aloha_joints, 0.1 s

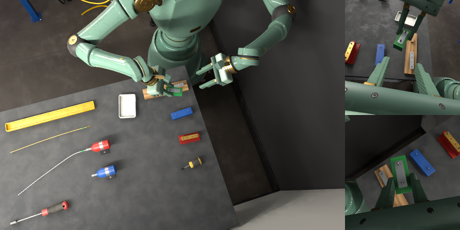R joints 19 73 0 129 -113 87 -44, 427 -286 977, 32 49 -81, 84 -54 0, 30. L joints 93 5 -74 80 128 -76 164, 463 -165 1037, -21 -69 -69, -96 30 -1, 51. Torso joints 272. Camera 785 -509 2029, -23 17 -96, 46 89 4
[1.629, 0.084, -1.300, 1.395, 2.239, -1.335, 2.865, 0.46, 0.338, 1.268, -0.004, 2.249, -1.965, 1.522, -0.766, 0.27, 0.272]

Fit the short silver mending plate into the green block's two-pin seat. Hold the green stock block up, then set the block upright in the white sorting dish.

[1.629, 0.083, -1.300, 1.394, 2.241, -1.337, 2.864, 0.46, 0.334, 1.268, 0.003, 2.250, -1.962, 1.521, -0.766, 0.00, 0.272]
